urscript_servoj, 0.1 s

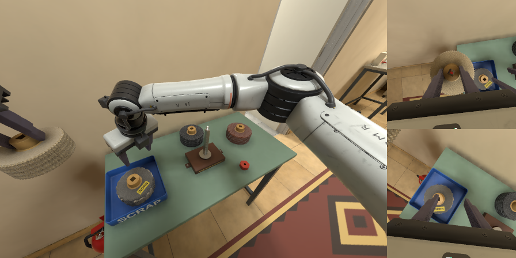R joints 99 -3 -95 83 -94 71 44, 463 155 183, 25 24 -94, 70 -71 0, 76. L joints 100 75 -67 118 -93 107 61, 428 384 323, 35 13 -93, 35 -94 0, 45. Torso joints 335. Base. Head -7 41. Camera 154 -10 552, 75 -9 -66, -12 -99 0
servoj([1.7227, -0.0558, -1.6564, 1.4440, -1.6482, 1.2374, 0.7596]) # right
rq_move(103) # right
servoj([1.7379, 1.3056, -1.1763, 2.0585, -1.6149, 1.8647, 1.0588]) # left
rq_move(165) # left
set_torso([0.335])
set_base([0.000, 0.000, 0.0000])
set_head([-0.1162, 0.7154])

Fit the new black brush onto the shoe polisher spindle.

servoj([1.7556, 0.0100, -1.6298, 1.4039, -1.6095, 1.2790, 0.7245]) # right
rq_move(102) # right
servoj([1.7398, 1.3044, -1.1750, 2.0587, -1.6142, 1.8675, 1.0599]) # left
rq_move(185) # left
set_base([0.000, 0.000, 0.0001])
set_head([-0.1189, 0.7150])
